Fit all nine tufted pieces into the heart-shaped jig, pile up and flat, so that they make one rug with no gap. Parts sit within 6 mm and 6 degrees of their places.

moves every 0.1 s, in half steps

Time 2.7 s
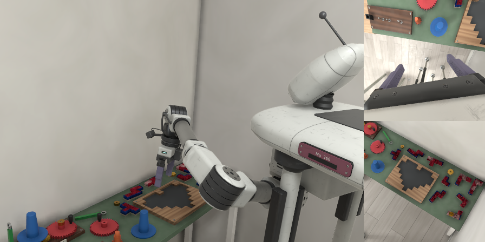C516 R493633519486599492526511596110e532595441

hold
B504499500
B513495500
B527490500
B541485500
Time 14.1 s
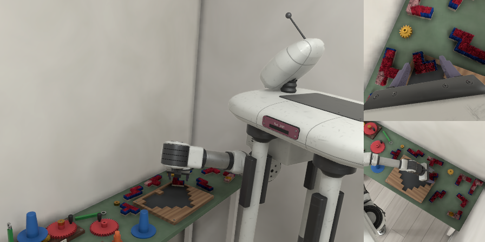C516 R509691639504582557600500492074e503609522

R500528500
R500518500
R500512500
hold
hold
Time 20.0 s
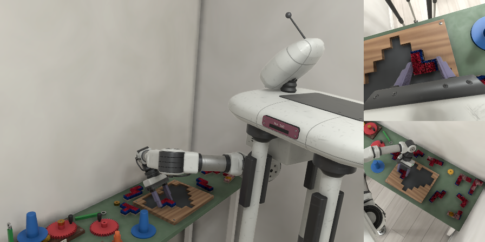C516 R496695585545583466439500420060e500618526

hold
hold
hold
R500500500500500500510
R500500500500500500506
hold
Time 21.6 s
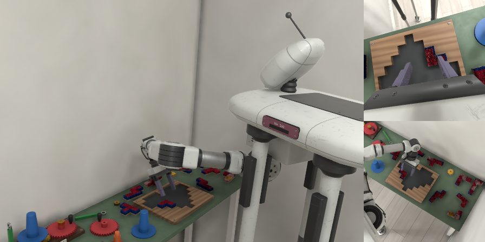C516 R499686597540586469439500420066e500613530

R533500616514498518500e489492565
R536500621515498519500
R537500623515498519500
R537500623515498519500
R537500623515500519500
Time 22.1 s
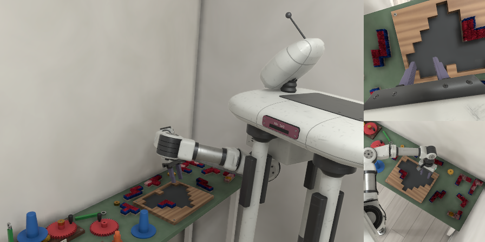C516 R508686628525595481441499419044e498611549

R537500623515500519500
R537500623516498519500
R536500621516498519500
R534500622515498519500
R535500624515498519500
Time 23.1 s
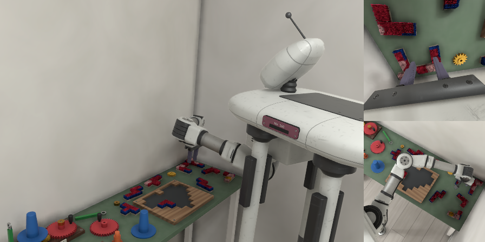C516 R527686690492599506442500418044e512611598

R530514604512500519500
R523518583510500515500
R513520554507500510500
R505516527
R501512511
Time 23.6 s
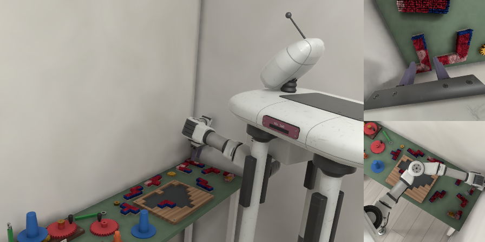C516 R532690706483598512442500418044e523615613

R499506503501500502500
hold
hold
hold
hold
R500508500
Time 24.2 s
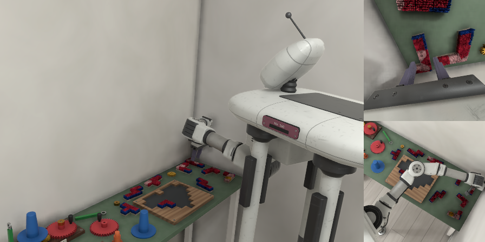C516 R532690706482598512442500418044e523615613

R500514500
R500524500
R500528500
R500530500
R500528500
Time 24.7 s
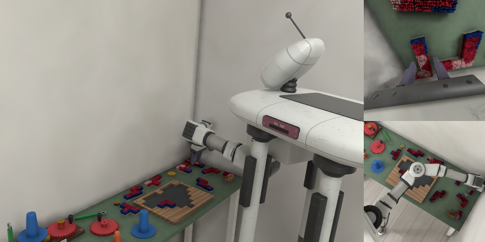C516 R532697706482598512442500418044e523618614

R500520500
R500512500
hold
hold
R500500500500500500481
hold
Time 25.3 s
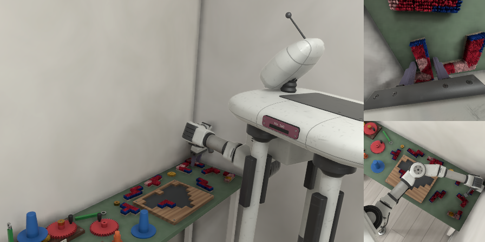C516 R532699706482598512442500418044e523620614

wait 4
R500500500500500500495
hold
hold
R500494500
R499482498
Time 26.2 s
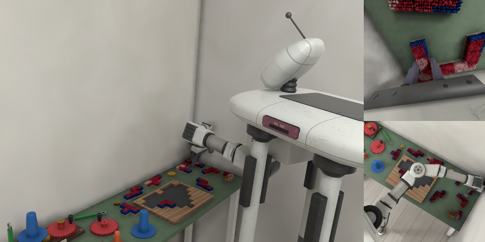C516 R532699706482598512442500418030e523619614

R498460496500498500500
R498442492500496500500
R496440475500490500500
R491450453500480500500
R485470424500468500500
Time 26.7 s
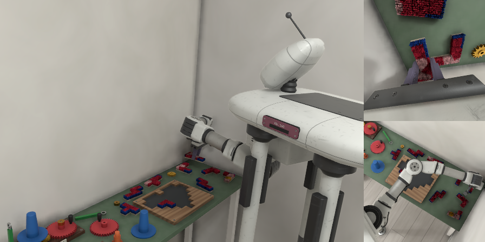C516 R531687701481598511449500414030e520611609

R484486405500460500500
R481498390499454498500e460460428
R479500387499452498500
R479500382497452499500
R479502382497452499500
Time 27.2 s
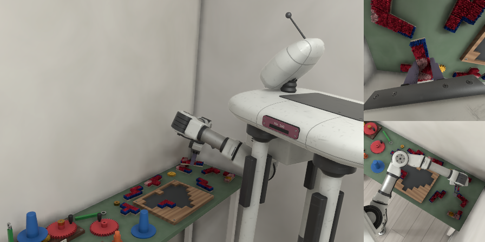C516 R526685675479598504485501401030e510601591

R479502382497450499500e468488417
R478502385500450500500e466506414
R478500385500450500500
R478500385500452500500e480494409
R481500386499452498500e480512405
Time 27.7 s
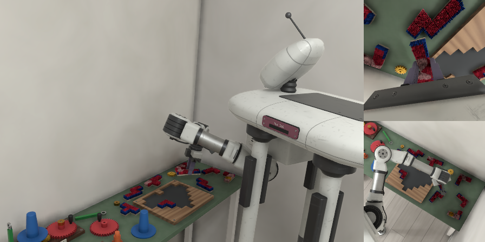C516 R520685645479598495528501404030e503599568

R481500386499452498500e483514398
R478500385497450499500e493498395
R480500384498452501500e504486399
R482502388500452500500
R481502395500456500500e512504397
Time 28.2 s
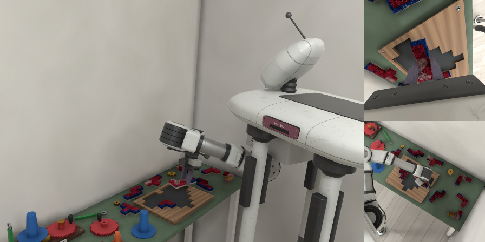C516 R516685616483598487565501424030e501599542

R484506413499462498500e508528412
R489510436497472499500e506528434
R494516463498484501500
R498518483
R500516496500498500500
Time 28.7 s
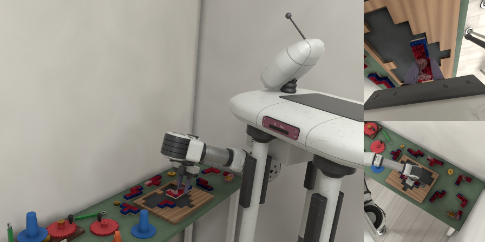C516 R513688601487598483580501440030e503603527

R500514500
hold
R500504500
hold
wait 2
R500502500
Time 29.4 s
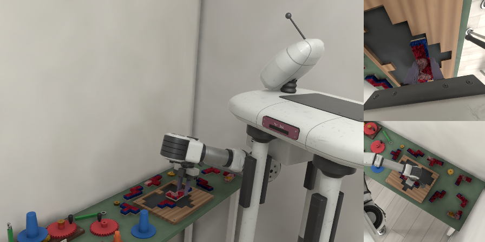C516 R513690601487598483580500440030e503604527

R500506500500498500500
R501514502
R501520502
R500524500
R500526500
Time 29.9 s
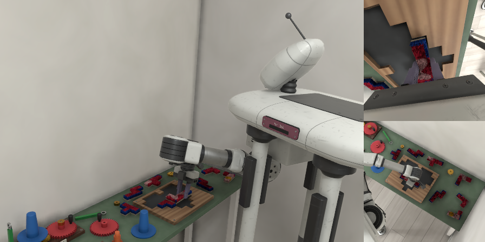C516 R513694601487598483580500441030e502606528

R500524500
R500518500
R502510499
R504504498
hold
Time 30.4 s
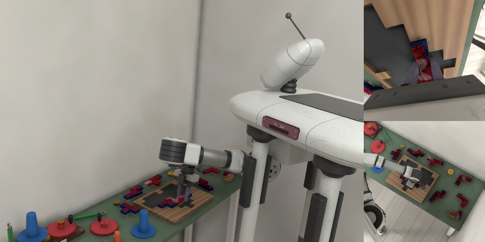C516 R514698601487598483580500441030e501609529

hold
hold
R500500500500500500510
R500500500500500500506
hold
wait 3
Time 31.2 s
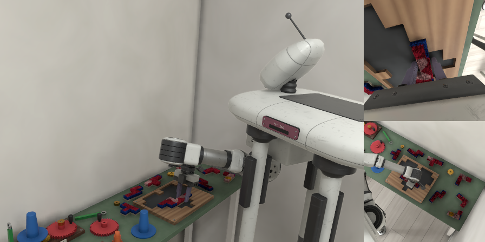C516 R514698601487598483580500441036e501609529

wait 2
R500498500
R499492498
R499480498
R499464498
R493458495500498500508
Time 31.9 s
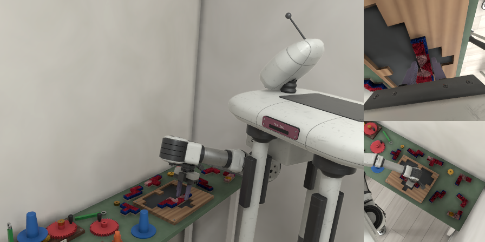C516 R513694601487598483580500441036e502606528

R478460489
R454472477
R430486465499498498500
R411496454500496500500
R401500448500496500500
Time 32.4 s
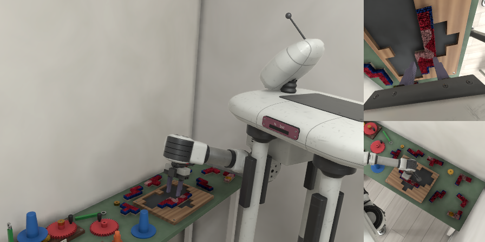C516 R500688594488598483582500442044e506603518

R395500446
R395500446500496500500
R396500448
R396500448499496503500
R396502448499496503500e504516482
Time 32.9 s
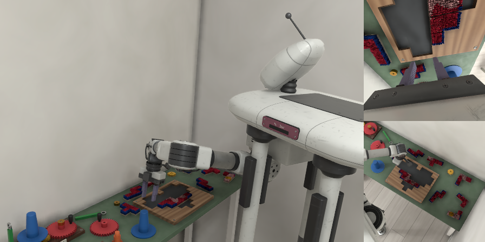C516 R474688580488598482583500445044e510604510

R398506447e499522489
R410508452500496500500
R429510463
R454510477
R477510490
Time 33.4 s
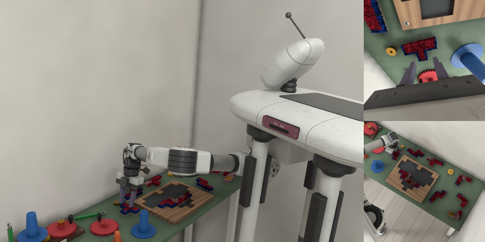C516 R453690570489598482585500447044e509609508

R492508497
hold
hold
hold
R500506500
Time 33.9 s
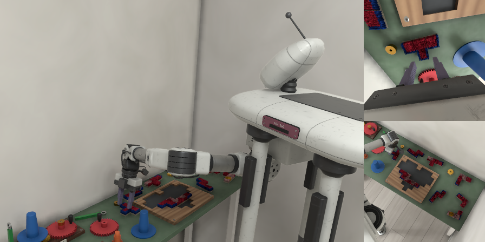C516 R452691569488598482585500447044e509610509

R500512500
R500522500
R501528502
R501530502
R500526500
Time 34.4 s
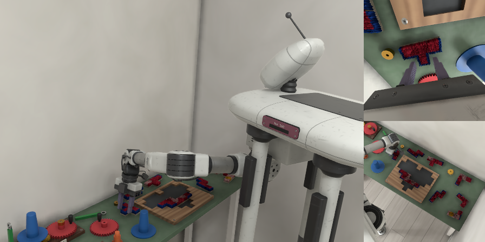C516 R452697570488598482585500447044e508612509

R499518498
R500510500
hold
R500502500
R500500500500500500483
hold
R500500500
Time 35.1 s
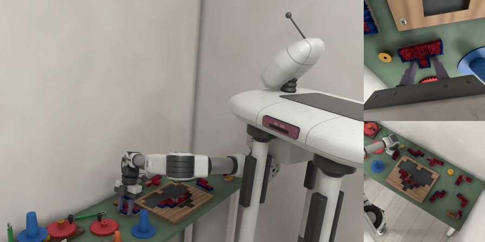C516 R452699569488598482585500447044e507614509

hold
hold
hold
hold
hold
R500494500500500500496
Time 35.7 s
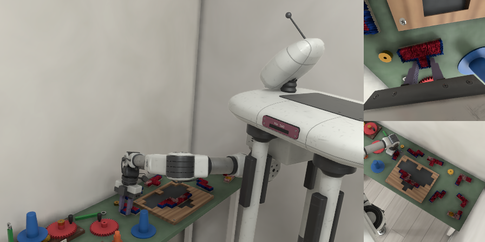C516 R452699569488598482585500447030e507614509

R500482500
R503460501
R507442501500496500500
R523438506500486500500
R544448511499474498500
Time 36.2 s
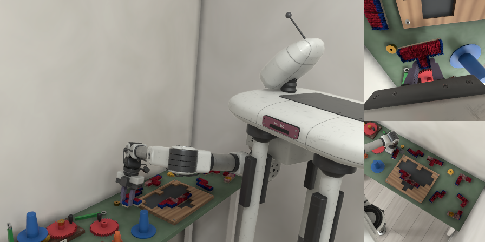C516 R455687570489598481588501452030e509608508

R575470519499456498500
R598486523500442500500
R613498527500434500500
R618500531501430497500
R620500532501428497500
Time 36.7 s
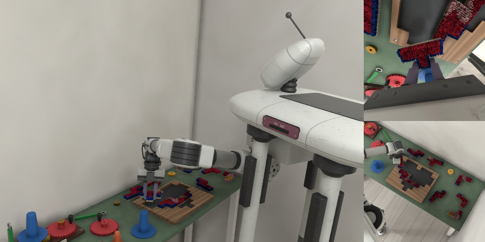C516 R481684577500598479600500503030e511602508

R620500532499428498500e502494499
R621500529500428500500e503492501
R619502530500428500500
R618500531502430499500
R612502529501432497500e497506504
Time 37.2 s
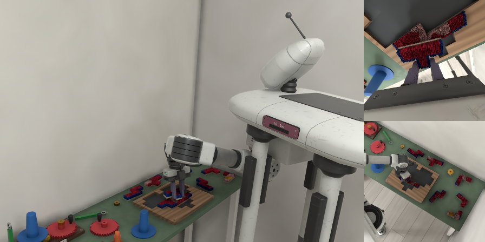C516 R512684584512598483579501561030e512598509

R592504524501444497500e493528495
R568510519500458500500e491530496
R540514513500474500500
R519516506
R504514503
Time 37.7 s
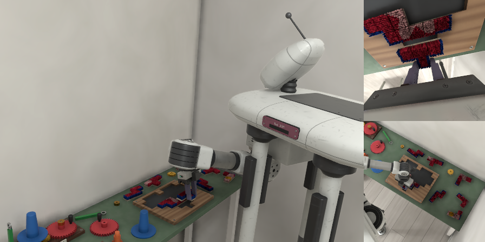C516 R524687588516598487560500580030e510603509

R501512502
R500508500
R500504500
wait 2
R500502500
R500506500
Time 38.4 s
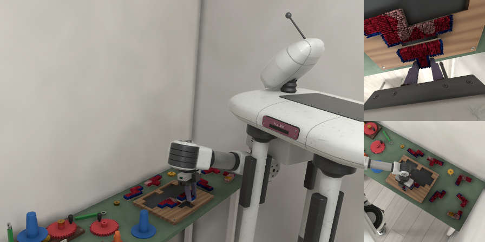C516 R524689588516598487561500580030e510604510

R502512499
R500518500
R500524500
R500526500
R500522500
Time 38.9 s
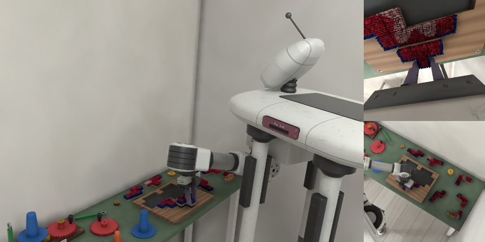C516 R524694588516598487561500580030e508607511

R500516500
R500510500
hold
R500502500
hold
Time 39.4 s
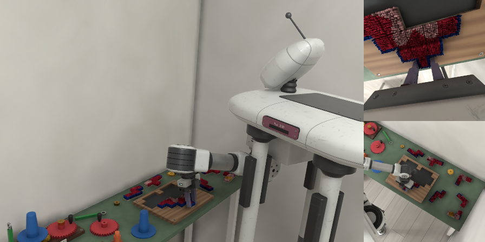C516 R524696588516598487561500580030e508608511

hold
R500500500500500500510
R500500500500500500506
hold
hold
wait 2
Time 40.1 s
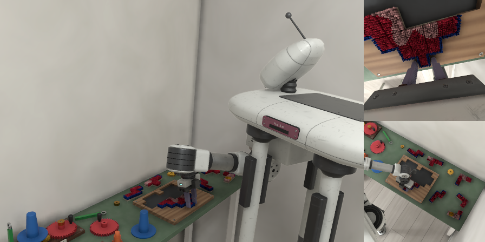C516 R524696588516598487561500580036e508608511

R500498500
R500494500
R500482500
R500466500
R494458505503498501500
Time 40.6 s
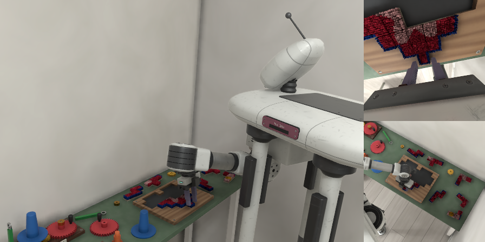C516 R524693588516598487561500580036e509606510

R486462516505498504500
R470474534507498510508
R453486556511496517500
R438496575516494521500
R430500586517494525500
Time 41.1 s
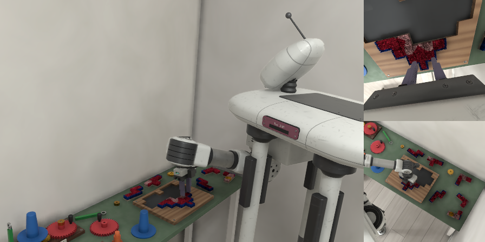C516 R515687598506600495558500581042e508603515

R426500588518494527500e478510548
R425500589519494528500
R425500589519492528500
R425502589519492528500
R426504588518494527500
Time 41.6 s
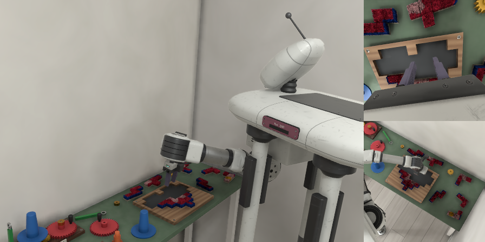C516 R496687621483598511553500585044e502605528

R428506587517494527500
R434508577514494527500
R449512563513494520500
R465514541509496513500
R482514521
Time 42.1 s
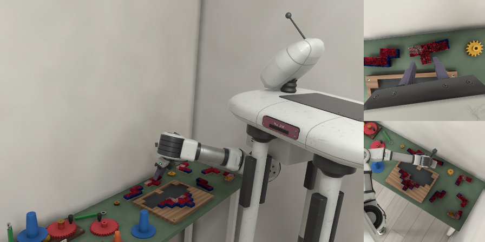C516 R482689638465591520549500587044e499609540

R493510508502500504500
hold
hold
hold
R499506498
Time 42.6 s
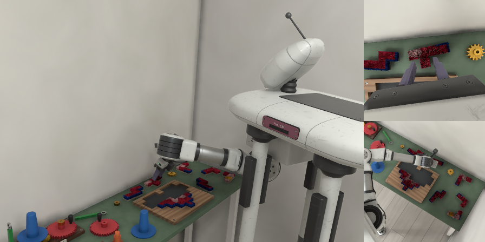C516 R481690639463591521549500587044e499609541

R500514500
R500524500
R502530499
R502530499
R500526500
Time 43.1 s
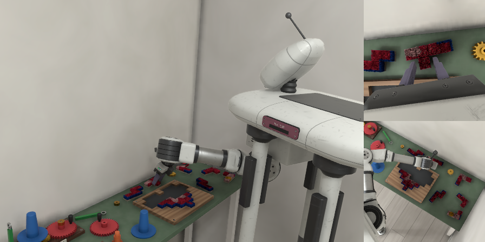C516 R481697639463591521549500587044e498613542

R500520500
R500512500
hold
hold
R500500500500500500482
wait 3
